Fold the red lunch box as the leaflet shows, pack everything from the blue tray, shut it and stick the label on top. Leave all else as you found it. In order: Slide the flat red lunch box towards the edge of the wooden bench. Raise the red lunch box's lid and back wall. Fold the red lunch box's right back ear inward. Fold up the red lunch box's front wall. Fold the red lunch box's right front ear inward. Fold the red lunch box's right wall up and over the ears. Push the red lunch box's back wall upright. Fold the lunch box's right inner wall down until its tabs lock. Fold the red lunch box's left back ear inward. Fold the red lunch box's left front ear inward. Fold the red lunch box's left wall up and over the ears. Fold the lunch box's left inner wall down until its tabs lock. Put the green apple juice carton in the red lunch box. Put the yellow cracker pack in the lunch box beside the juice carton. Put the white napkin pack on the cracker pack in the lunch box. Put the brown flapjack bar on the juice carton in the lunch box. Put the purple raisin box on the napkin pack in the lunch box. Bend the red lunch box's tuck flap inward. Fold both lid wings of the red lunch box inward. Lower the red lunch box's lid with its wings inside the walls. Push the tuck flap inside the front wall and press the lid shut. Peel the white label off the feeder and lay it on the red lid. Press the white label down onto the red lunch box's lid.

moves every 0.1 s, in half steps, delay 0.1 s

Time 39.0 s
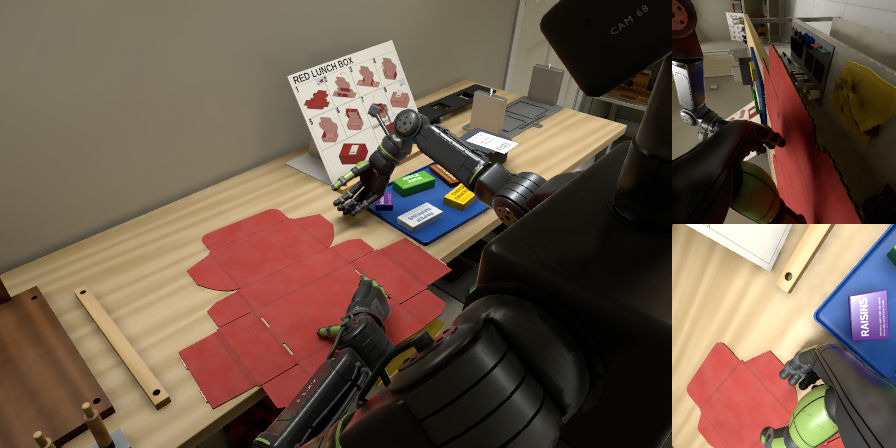C535 R499651488418531452508589544060t515509625i521584626m504584625r488585622l473584611e584625441 L501666412447560560427504431096t515512623i521402626m504394625r487393622l472396602e467636305

Li505499500
R501490499500498500500t500491500i500509500m500509500r500509500l500510497 L501496496496500502500i505500500
R503464497508494500500t500480499i500517500m500521500r500521500l499520492 L497466497496498499500
R505446494518488498500t500480498i500520498m500521500r500517500 L489444501498496496500
R505458491525484496500i500512498r500510499 L472448504501488490500i498496500
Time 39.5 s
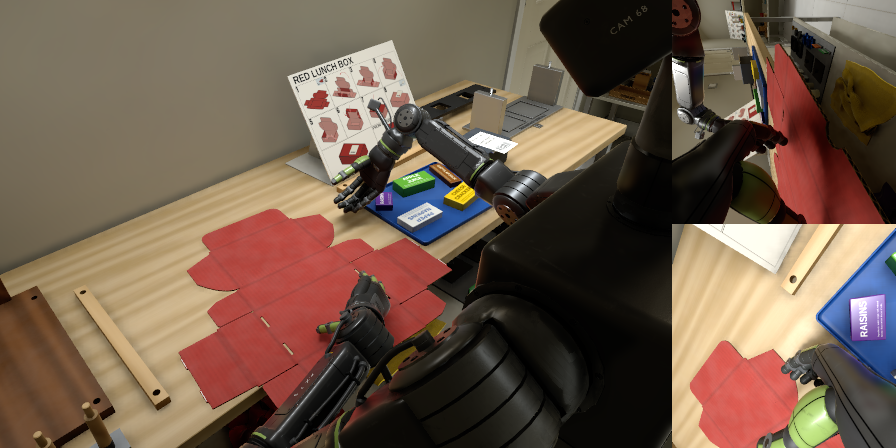C535 R499645488421535450507586550095t515492624i521601626m504602626r488603622l472601604e585623442 L500660412447562558429504430096t515512623i526402626m504394625r487393622l472396602e465634307

R504478490528480496500r500504499l500504498 L458468505502482483500i496494499
R504492490530478497500r500503500 L452482505503480481500i496494498
R504494490531478496500 L451490504503480481500
R505498488531480496500 L452492505503480481500
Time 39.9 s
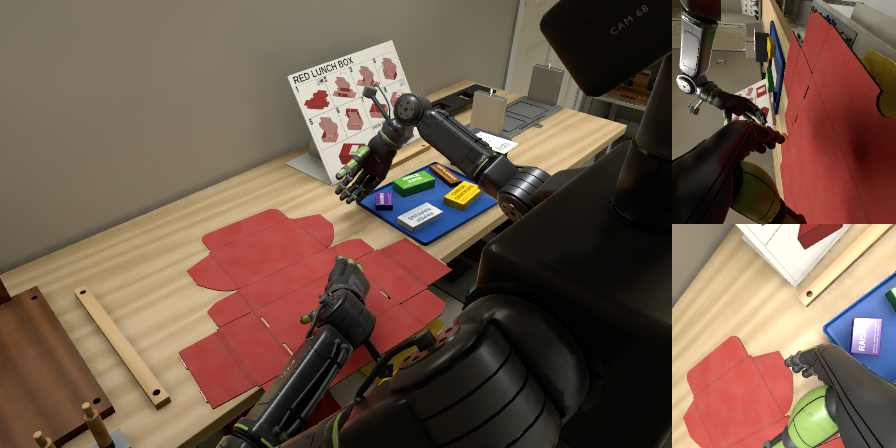C535 R500643487429547448501575566096t515488623i521606624m504606625r487607621l472604602e587623443 L491656413447567552439513422096t515512623i522396624m504394625r487393622l472396602e464632306

R507498490532480497500 L452490505503480481500
R507500490530480497500 L453492504505480480500
R505498491530478497500 L452492505505480480500
R504498490531478496500 L452492505503480481500
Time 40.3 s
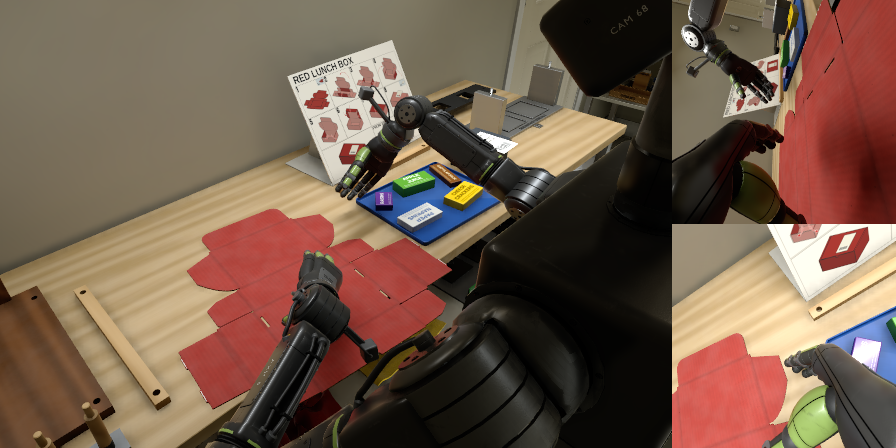C535 R502644485439562450489555583096t515488623i521606624m504606625r487607622l472604602e591625443 L480654415451574546456525413096t515512623i521395624m504394625r487393622l472396602e463632303

R505500488531480496500 L452490505503480481500
R505502488531480496500 L453492504503480481500e494494500
R507502490531480496500e524502500 L453492504503480481500e494494500
R507502490532480497500 L452492505503480481500e497496503
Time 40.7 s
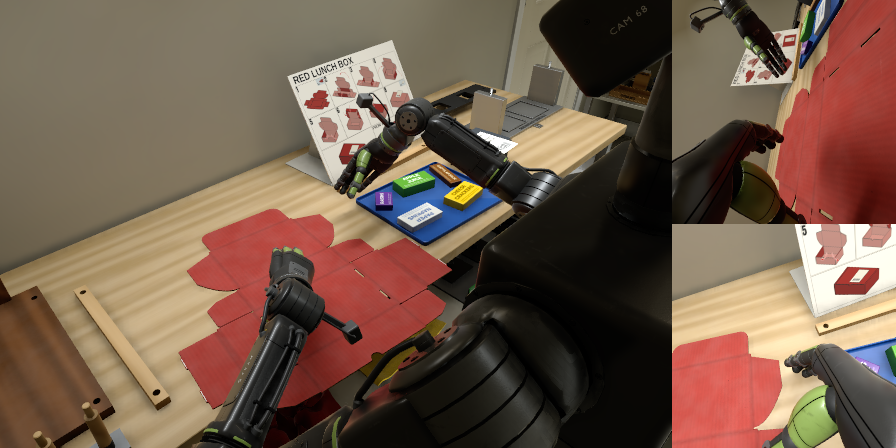C535 R503644483448573457478538590096t515488623i521606624m504606625r487607622l472604602e594626443 L471653416455579541472531409096t515512623i521395624m504394625r487393622l472396602e463631303

R506502487530478497500 L452490505503480481500
R506502487530478497500 L452490505503480481500
R505502488531480496500 L452492505503480481500
R505502488531480496500 L452492505505480483500
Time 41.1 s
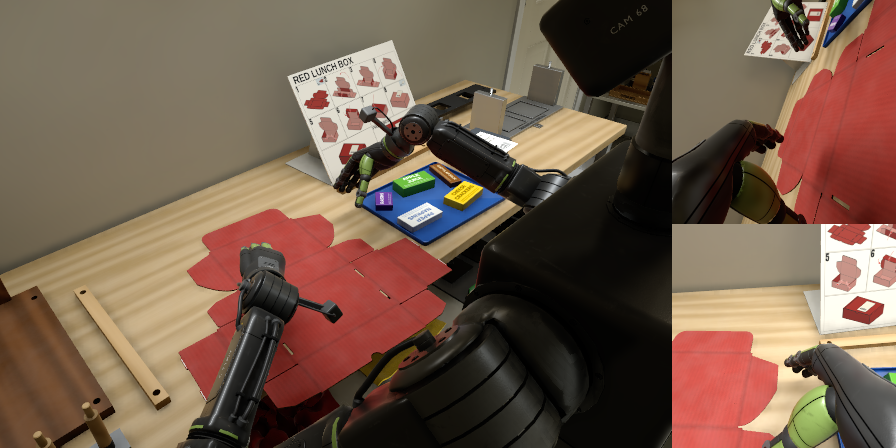C535 R504646482456583467464517592096t515488623i521606624m504606625r487607622l472604602e599627443 L460652417461585537491536407096t515512623i521395624m504394625r487393622l472396602e462630303

R506502487530478497500 L452490505505480483500
R506502487530480497500 L453490504503480481500
R506504487531480496500 L453492504505480480500
R506504487532478497500 L452492505503480481500
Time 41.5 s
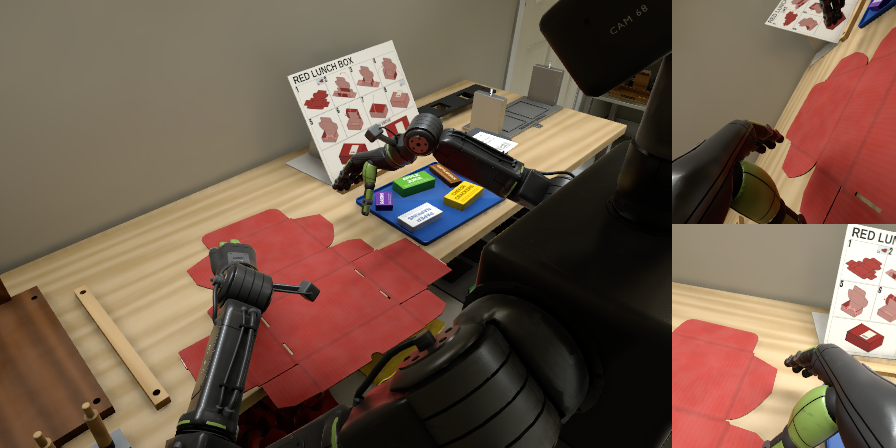C535 R506647480462591481450498587096t515488623i521606624m504607625r487607622l472604602e604627442 L450650418468589534510539408096t515512623i521395624m504394625r487393622l472396602e462630305

R508504488531480496500 L452492505503480481500
R506506487530480497500 L453492504503480481500
R507506490530480497500 L453496504503480481500
R506510487531478496500 L455504505503480481500
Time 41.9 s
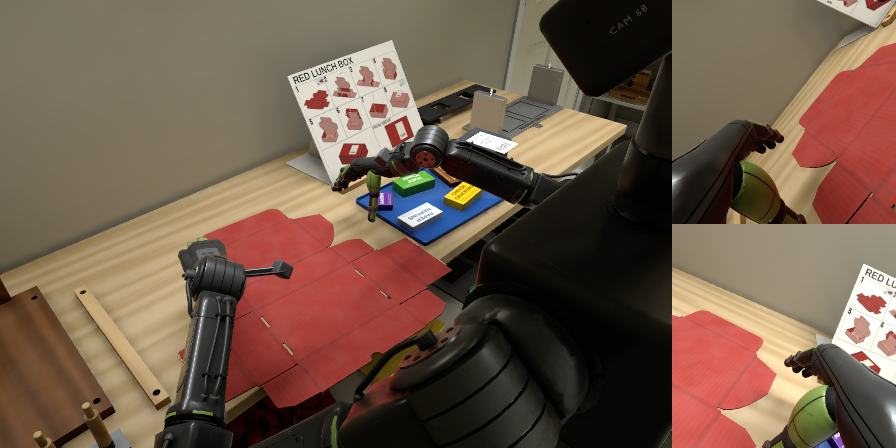C535 R508649478467594499435478573096t515488623i521606624m504607625r487607622l472604602e611628441 L438649420478592532532538413096t515512623i521395624m504394625r487393622l472396602e461629309

R506510487531478496500 L460516502504484484500
R508516488530480497500 L476532500502490491500
R508524488528482499500 L490542499
R505542491521486498500 L499540499500498500500
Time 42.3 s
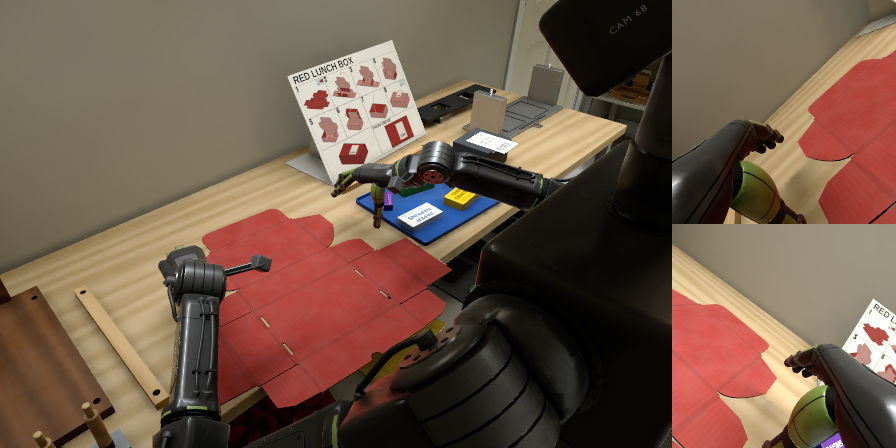C535 R509653477468594516424465555096t515488623i521606624m504607625r487607622l472604602e617629440 L432656420482593532542536417096t515512623i521395624m504394625r487393622l472396602e463631310

R503552494513492498500 L500532497
R503544497506496500500 L500522497
R500530497 L501516499
R501522499 L501512499
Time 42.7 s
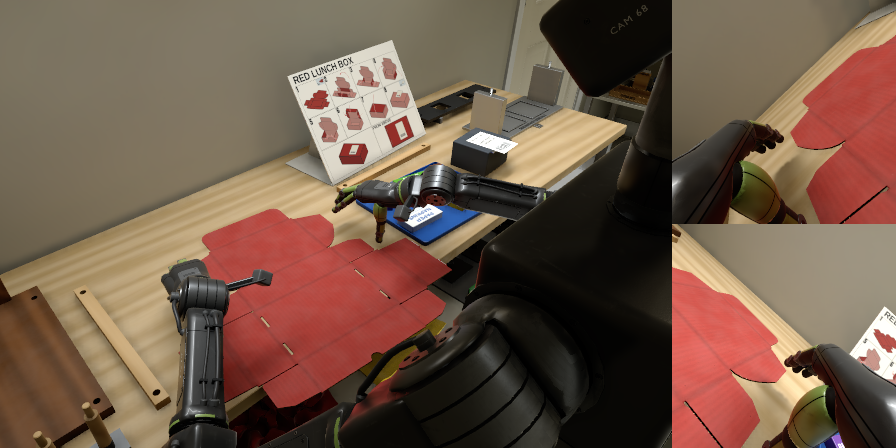C535 R509662476468593520422463550096t515488623i521606624m504607625r487607622l472604602e618632437 L432661420482593532542536417096t515513623i521395624m504394625r487393622l472396602e464633310

R501516499 L503516497
R501516499t501500500
Lt502500500
hold
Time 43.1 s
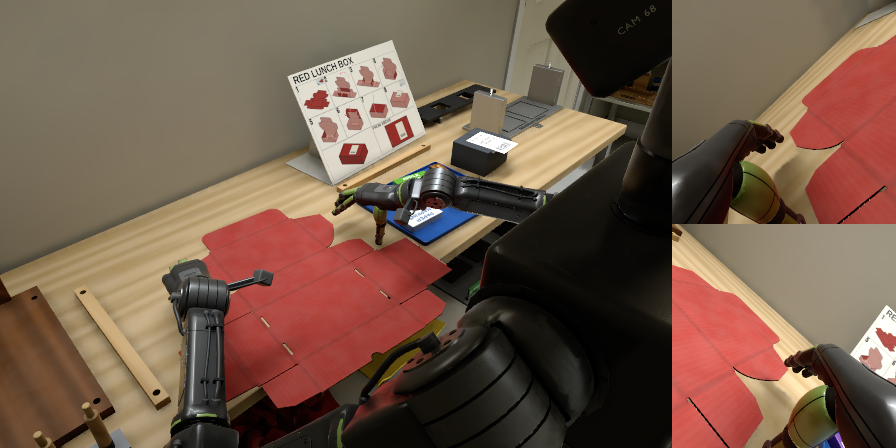C535 R509663476468593520422463550096t514488623i521606624m504607625r487607622l472604602e617632437 L432661420482593531542536417096t514512623i521395624m504394625r487393622l472396602e464633311

Rt502499500
hold
R501512496 L506514497t503500500
R499506489t503499500 L513510495
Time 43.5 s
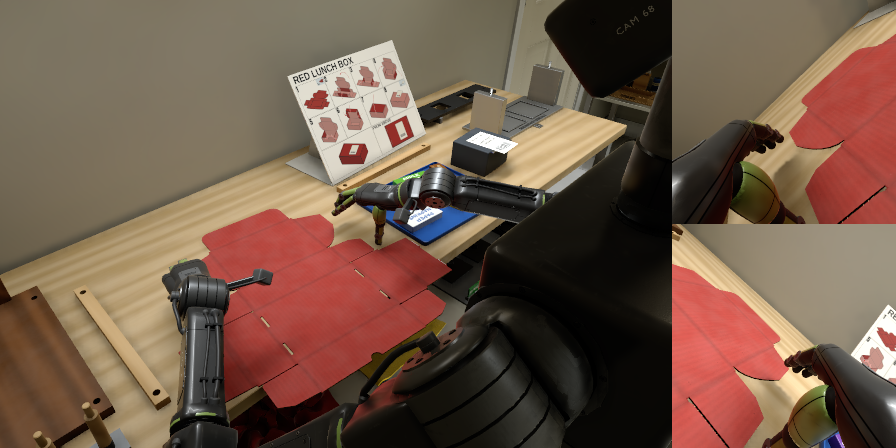C535 R509663476469593519421463550096t514489623i521606624m504607625r487607622l472604602e617632437 L432661420483594531542535416096t514512623i521395624m504394625r487393622l472396602e464633311

R501504482 L519508488t504501500
R503502476t505497499 L525506479
R507500474 L530506468t506504499e507508463
R509500478 L532506459t506506498
